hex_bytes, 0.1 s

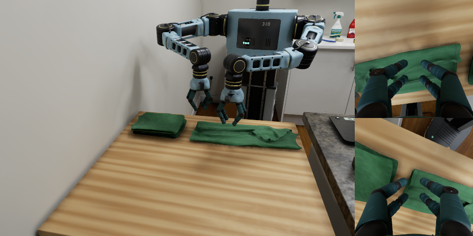R 89 474 1128, 0 100 -1, 99 0 15, 23, tips 19 -20 131, 19 20 131, -19 20 131, -19 -20 131. L 200 470 973, -1 100 -1, -92 -1 39, 24, tips 19 21 131, 19 -20 131, -19 -20 131, -19 20 131. Base. Camera 1425, -1 43 90, 100 2 0

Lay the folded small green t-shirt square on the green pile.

8077F67FE7F480A8FECA080080080080080080080080080080080080080383980280D7F8768C898008008008007EC7FF80080080080080880C800800800
